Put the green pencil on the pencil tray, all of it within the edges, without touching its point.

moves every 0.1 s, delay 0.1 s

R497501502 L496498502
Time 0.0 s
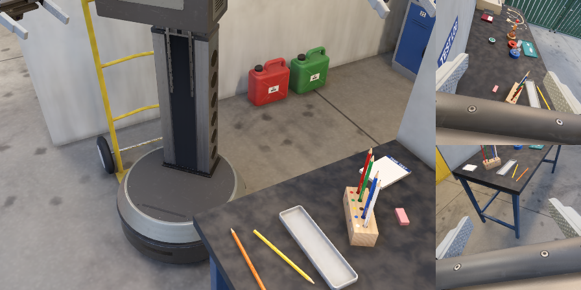C540 R399605479577541452452488413110e297610548 L594592462524530408405489472110e595602573

R496504500 L495497502
R495511501e510505472 L495504502e499521496
R495519501e510513471 L494513501e499531496
R495526500e511519470 L494520501e498540497
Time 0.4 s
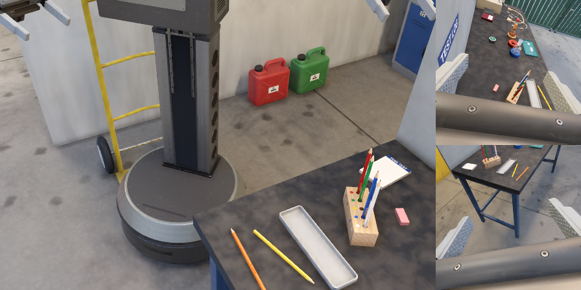C540 R399608479577541452452488413110e297614550 L594595462524530408405489472110e595604573

R496529500e512521470 L495523501e497544497
R498527500e511519470 L496521501e497542497
R499522501e511515469 L497517502e498537497
R499520501e511514469 L498516502e499535497
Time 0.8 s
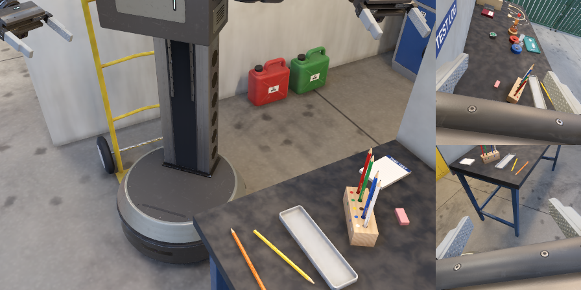C540 R398618479578541452452488413110e297621550 L593604462524530408405489472110e595612573

R499519501e510515469 L499516503e499535496
R500522501e510517470 L499519502e499537496
R500524502e510519472 L499521502e499538496
R499520502e510516472 L499517502e500534495
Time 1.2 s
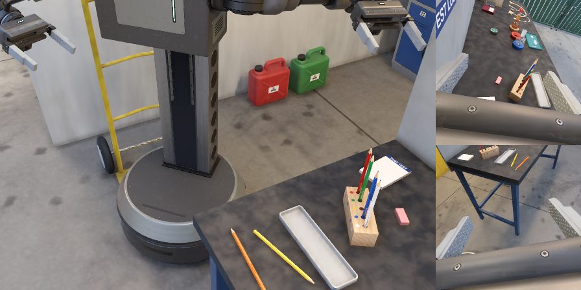C540 R398626479578541452452488413110e297629549 L593612462524530408405489472110e595620574

R499513501e509510472 L499510503e501526494
Re509502472 L498502502
hold
hold
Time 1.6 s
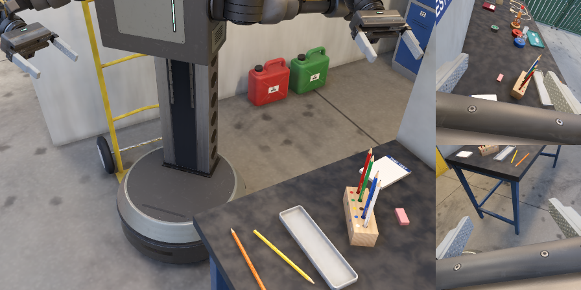C540 R398630479578541452452488413110e298635547 L593616462524530408405489472110e595626573

hold
hold
L497496498501498501460
L496493492502495501460
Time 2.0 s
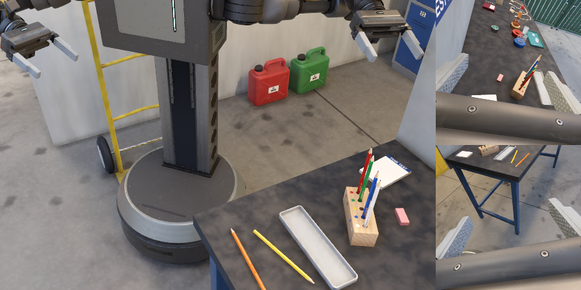C540 R398630479577541452452488413110e298635547 L593616462524530408405489472110e595626573

L493490486504493502460e511466478
Re509495475 L490490481505491502500e510450471
L485490477506489503460e508445458
L481492475506487503460
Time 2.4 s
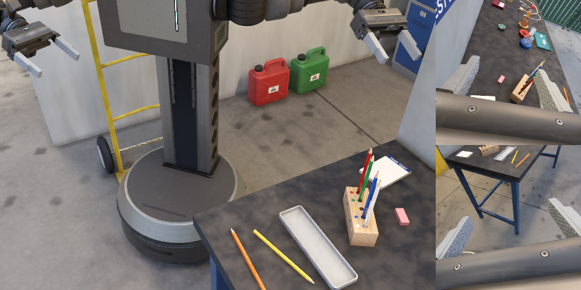C540 R399630479577541452452488413110e297635548 L593614455532537413409488461073e599608565

L481496477505488503460
L483499481505490503461e496468459
L486501485504491503500e491468471
R501500503 L489502488504491503500e486467472
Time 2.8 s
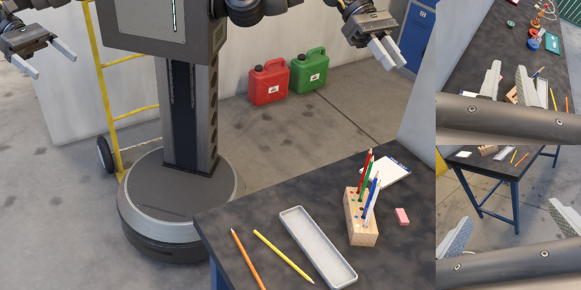C540 R397630478578540452452488413110e297635549 L587613445543545422416488447016e597584543

L489505488504491503500e486472468
L490507487504491503500e482471464
L490512485504490503500e475468457
L489514484504490504500e466466451
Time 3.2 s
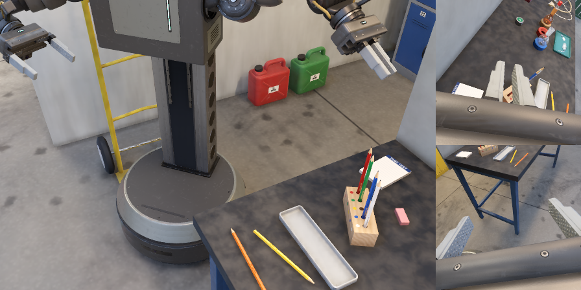C540 R396631478578540452452489413110e298634545 L580615438553551432426489434013e585559527

L487518483505490504500e459469441
L483523480506488505500e452475428
L479531477507486505500
L473535476508485505500
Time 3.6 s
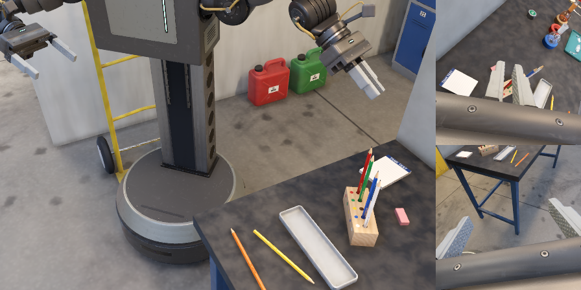C540 R398630479578541452452488413110e299633542 L574623429560560447440491421013e568548505

L470537477508486505500
L472540480507486504500
L478542484507487504500
L488542489506489504500
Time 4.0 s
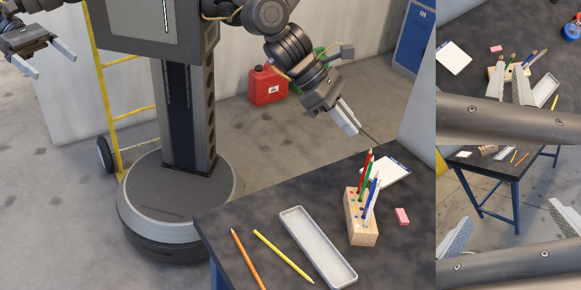C540 R397631478578540452452489413110e299633543 L563637420565567465456497410013e552549485

L497537493504491504500
L502528497502494502500
L501519499501497501500
L500509501
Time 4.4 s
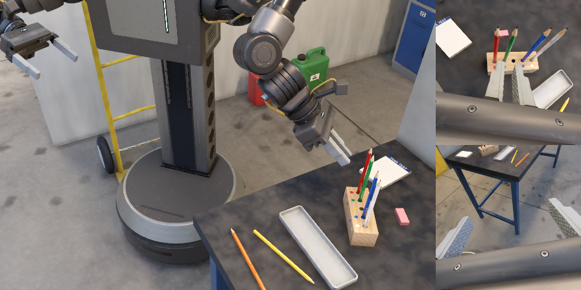C540 R398630479578541452452488413110e299633542 L562652417566572477467500406013e544559470

L500503502
hold
L501500502
hold
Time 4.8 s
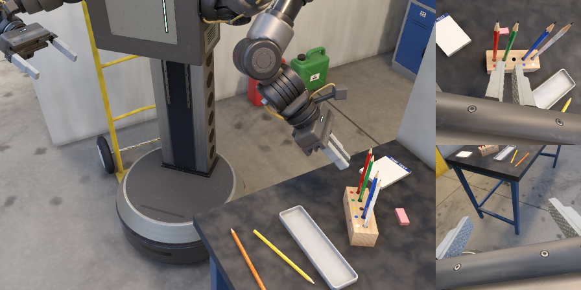C540 R398630479578540452452488413110e299633543 L562653417566572477467500406013e544559470

L504504501
L511511500
L517517498
L518519496
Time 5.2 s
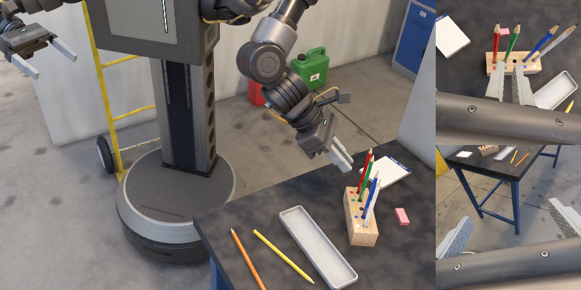C540 R398630479578540452452488413110e299633543 L566657416566572477467500406013e547562469

L516518496
L513515497500500500500
L510511499
L508508500
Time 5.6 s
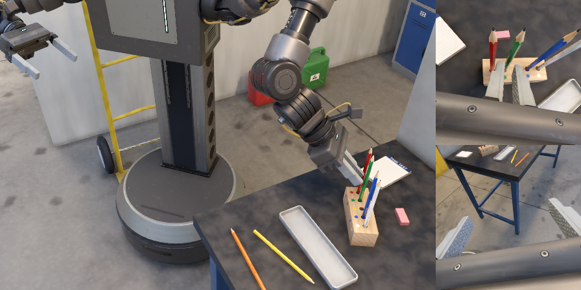C540 R398630478578540452452488413110e299633543 L571663414566572477467500406013e549566467

L506506500
L505504500
L503502501
hold
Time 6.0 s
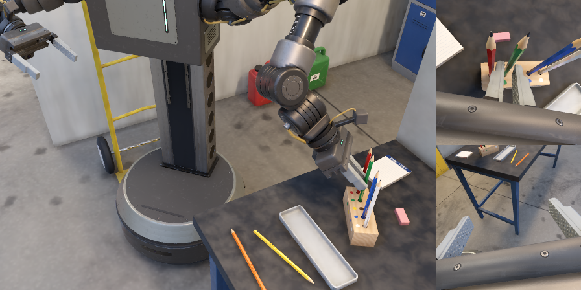C540 R398630479578540452452488413110e299633543 L573665413566572477467500406013e551569467

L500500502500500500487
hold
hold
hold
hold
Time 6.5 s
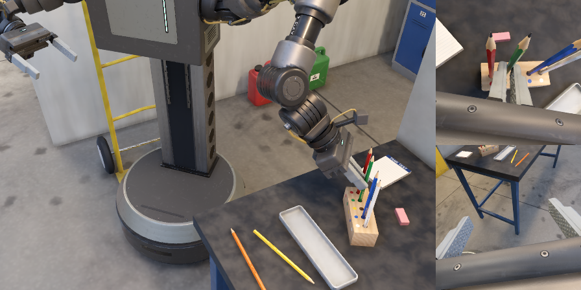C540 R398630479578540452452488413110e299633543 L573665413565572477467500406007e551569467

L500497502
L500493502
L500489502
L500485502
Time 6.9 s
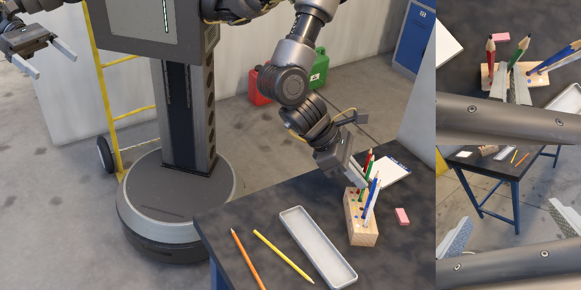C540 R398630478578540452452488413110e299633543 L573664413565572477467500406007e551568467

L500482502
L500480502
L500479502
L499477503
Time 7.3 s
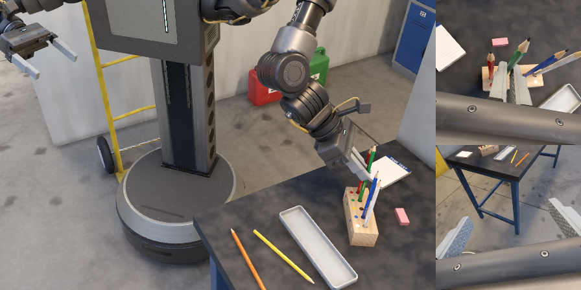C540 R398630479578540452452488413110e299633543 L573657413565572477467500406006e551564470

L494477504
L487480507
L487486507
L492494505
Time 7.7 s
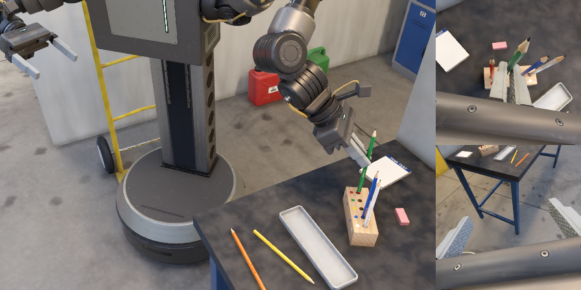C540 R398630479578540452452488413110e299633543 L571649414565572477467500406006e550559474

L498499502
hold
hold
hold
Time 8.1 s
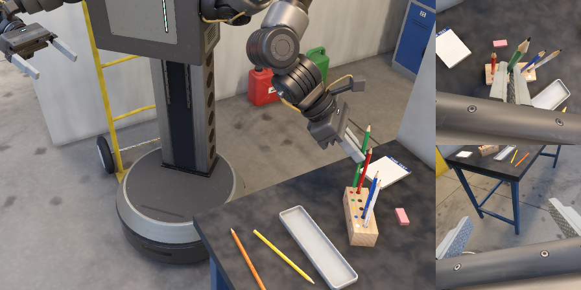C540 R398630478578540452452488413110e299633543 L569647415565572477467501406006e549557474

hold
L500499503
L500499504
hold
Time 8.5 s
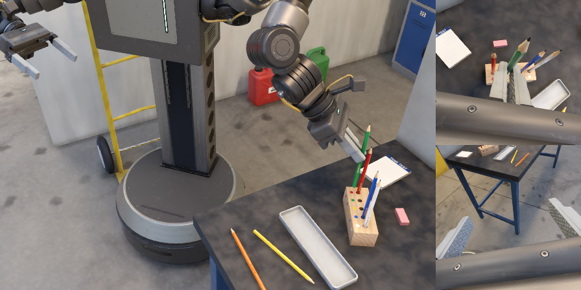C540 R398630478578540452452488413110e299633543 L568647415565572477467500406006e549557474

hold
hold
L494500503504505499500
L488501504508512497500
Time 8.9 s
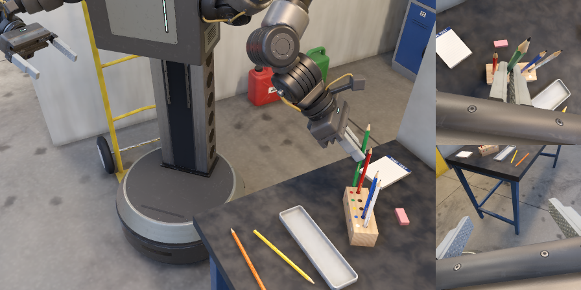C540 R398630479578540452452488413110e299633543 L568647415565572477466501406006e548557474

L481501504513520494500
L477501504517526492500
L475502503521531491500e480503487
L475504502523534489500e488508486
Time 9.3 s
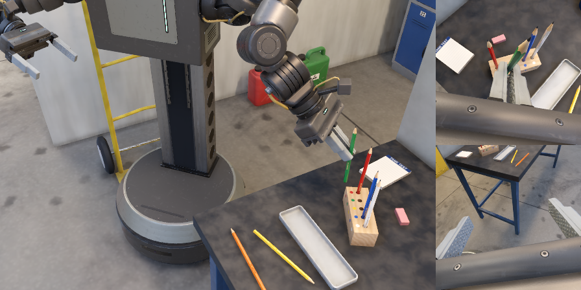C540 R398630479578540452452488413110e299633543 L560647416564572472441523423006e544555473

L477506500524536488500e486509485
L479508498524537487500e482506485
L482509495523537486500e488511485
L484509493523537485500e493515485
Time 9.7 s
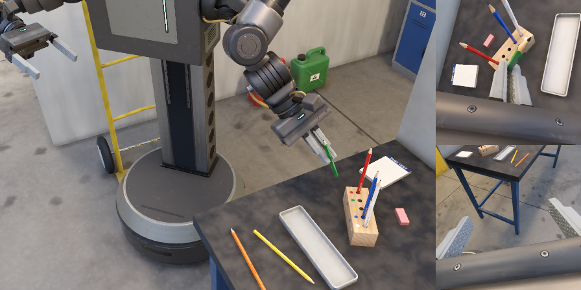C540 R398630479578541452452488413110e299633543 L551650415560571464420554474006e542556471

L488510492522536484500e492514485
L491511490521536484500e492513486
L492513488521537483500e499519485
L494514486521537482500e501520486
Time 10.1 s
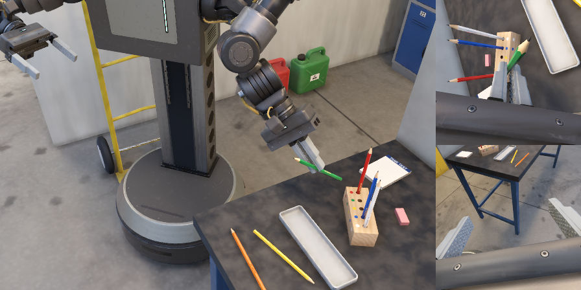C540 R398630478578540452452488413110e299633543 L547653411556571458433569526006e542559469

L497514485521537481500e502521486
L499515483520537481500e505523487
L500516482519537480500e504522488
L501517482518537480500e504524488
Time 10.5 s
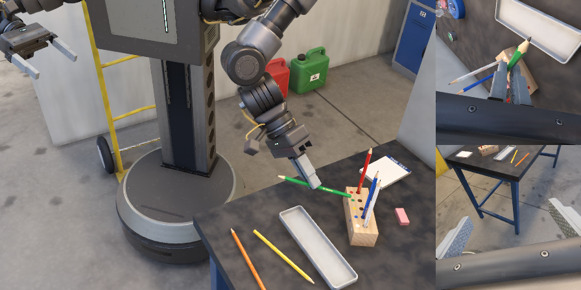C540 R398630479578540452452488413110e299633543 L545659404551571450478566572006e546566466

L502518482518537479500e507525489
L503518481517537478500e504522490
L504520482516537477500e499518490
L504521484516536477500
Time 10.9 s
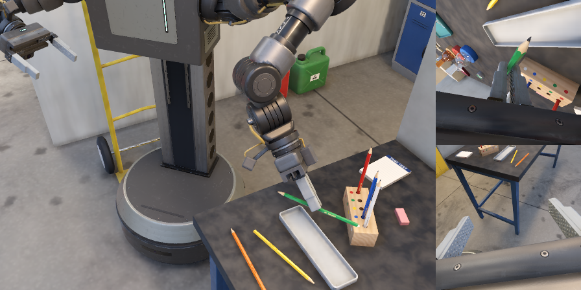C540 R398630479578540452452488413110e299633543 L545667396544570444536544583006e551573464

L503519487514532479500
L502517491511528482500
L501515495508522486500
L501512498505515490500
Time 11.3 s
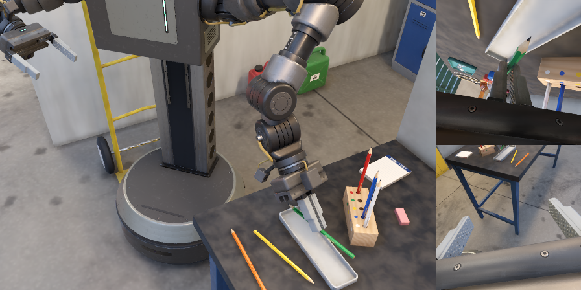C540 R398630478578540452452488413110e299633543 L547676389537570438581508558006e552578462

L501507500503508495500e486505490
L500502502501503498500e487503491
L500499502
hold
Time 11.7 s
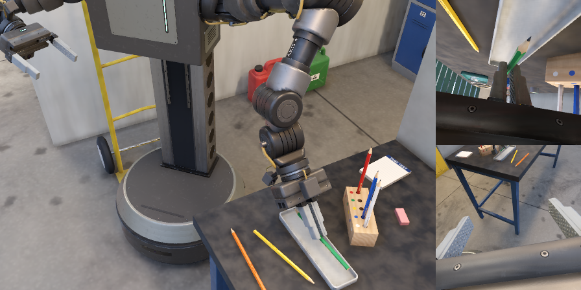C540 R398630478578540452452488413110e299633543 L547678388535569437587501549006e551577462

hold
hold
hold
L500500501
hold
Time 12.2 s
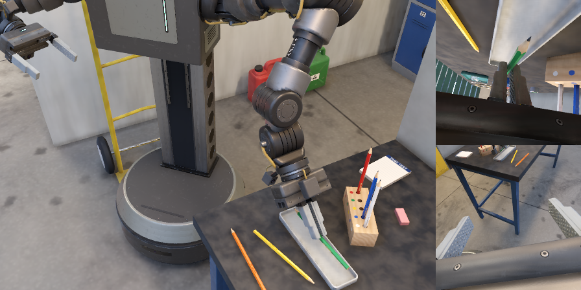C540 R398630479578540452452488413110e299633543 L547678389535569437587501549006e551578462

hold
hold
L501506502
L501511502
L501514502
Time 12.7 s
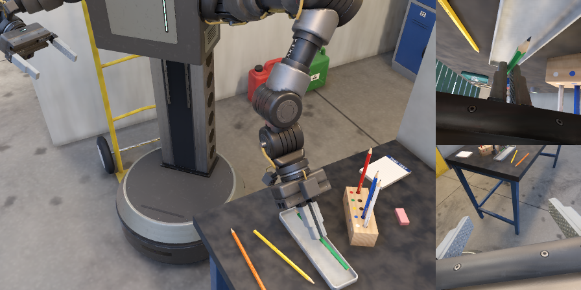C540 R398630479578540452452488413110e299633543 L547680388535569437587501549006e550579461

L501514501
L500511501500501500500
L500507502
L500504502
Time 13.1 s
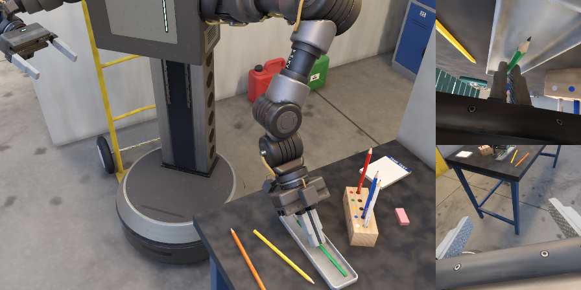C540 R398630478578541452452488413110e299633543 L547685388535569437587500549006e550582459

hold
L500501502
hold
hold
hold
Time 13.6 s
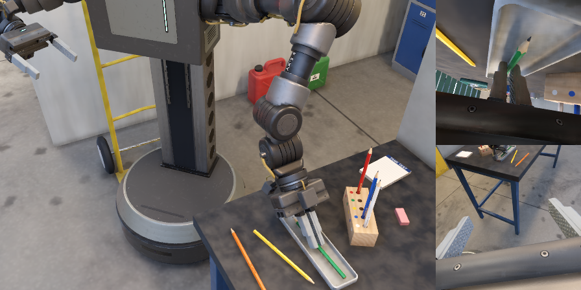C540 R398630479578540452452488413110e299633543 L547686388535569437587500549006e550583459

L501500502500499500513
hold
L500500501500500499500
hold
hold
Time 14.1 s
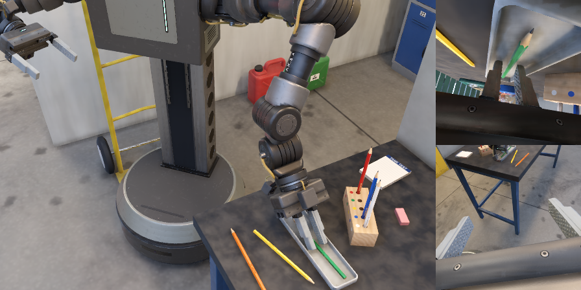C540 R398630479578540452452488413110e299633543 L547686388535569437587500549019e549583458

hold
L500496502
L500490502
L500480502
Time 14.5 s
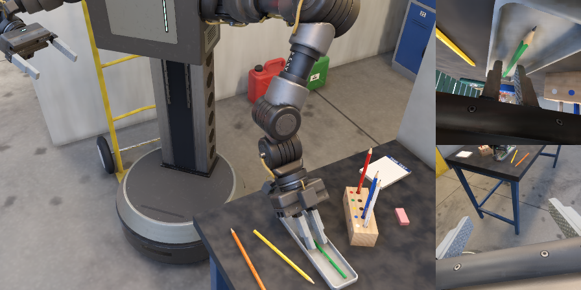C540 R398630478578540452452488413110e299633543 L547684388535569437587500549019e549581459

L500470503
L499460505498500499531
L497452508496500498500
L495451510495500497500
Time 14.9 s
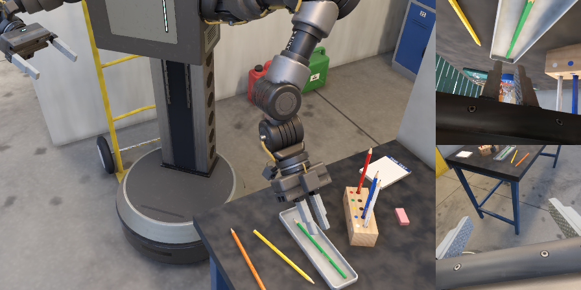C540 R398630478578540452452488413110e299633543 L546669390536567435587500549033e551571465

L495457512496499497500e492481508
L495466511497499498500e498491505
L496476510e500498502
L498485507499500499500
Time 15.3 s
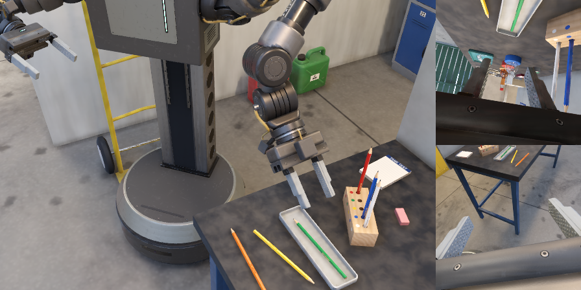C540 R398630479578540452452488413110e299633543 L544654394538564433587500549050e553564471

L499494505
hold
hold
hold
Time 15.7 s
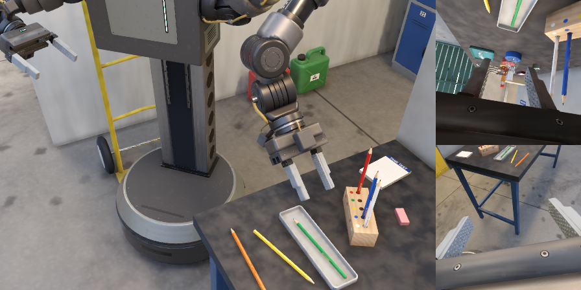C540 R398630479578540452452488413110e299633542 L544653395538563432587500549050e553563472

hold
hold
hold
hold
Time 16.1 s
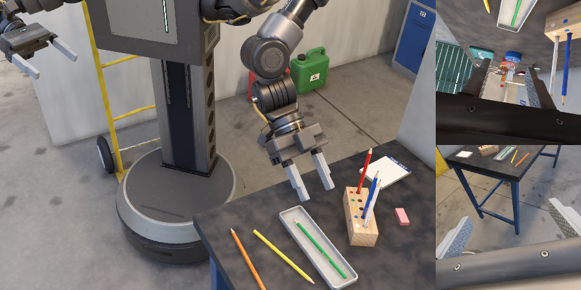C540 R398630479578540452452488413110e299633543 L544653395538563432587500549050e553563472

hold
hold
hold
hold
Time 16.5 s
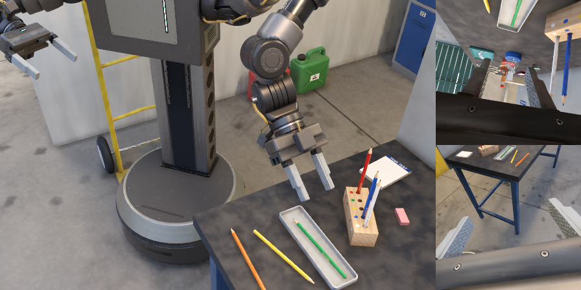C540 R398630479578540452452488413110e299633543 L544653395538563432587500549050e553563472

hold
hold
hold
hold
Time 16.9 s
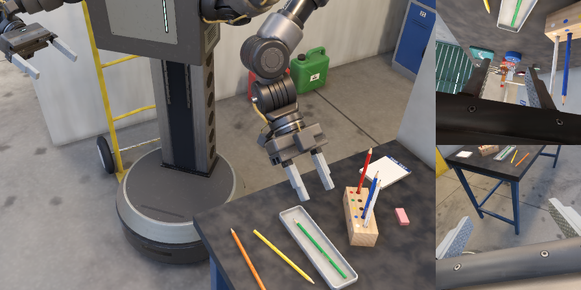C540 R398630479578540452452488413110e299633543 L544653395538563432587500549050e553563472

done
